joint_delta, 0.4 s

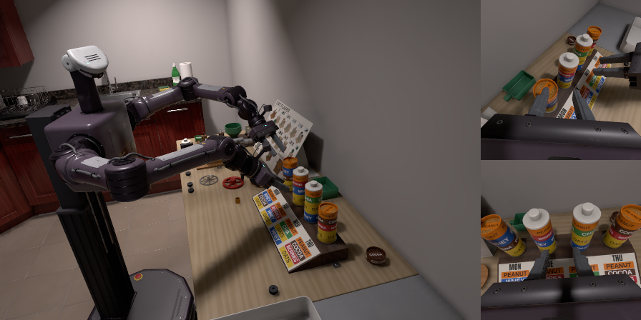R joints 99 39 -100 89 -43 -21 -60, 713 -120 173, 74 20 -64, 26 -97 0, 42. L joints 104 35 -100 79 -39 8 -82, 709 46 224, 54 -54 -65, -71 -70 0, 42. Torso joints 699. Base. Camera 641 -1023 735, -7 89 -45, 100 4 -7

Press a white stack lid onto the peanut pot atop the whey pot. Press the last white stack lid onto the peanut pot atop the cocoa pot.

R500498500500499499501500 L500502500501501501499500 B475561486
